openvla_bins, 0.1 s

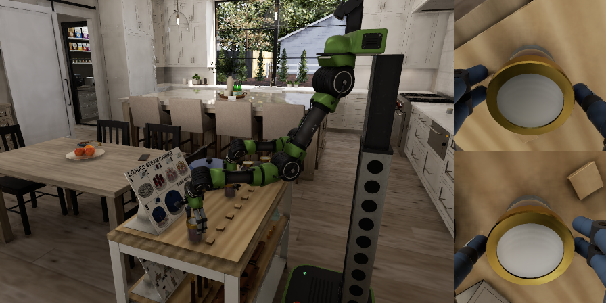R 15 182 1580, 1 96 28, 62 21 -76, 84, tips 0 -51 145, 12 50 147, -12 49 147. L -131 300 1195, 1 96 28, -55 -23 80, 83, tips 0 51 146, 12 -50 147, -12 -50 147. Base. Camera 1516, 0 -96 -29

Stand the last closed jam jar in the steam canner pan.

128 128 128 128 128 128 169 128 129 128 128 128 128 128 128 128 128 128 128 128 128 128 170 128 128 128 128 129 128 128 129 128 128 128 128
